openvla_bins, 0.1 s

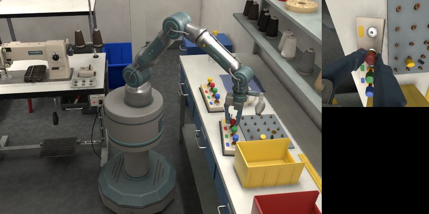R 355 73 1580, 0 83 56, 95 17 -26, 24. Camera 1025, 0 -83 -56

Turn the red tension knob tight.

128 128 128 127 128 128 98
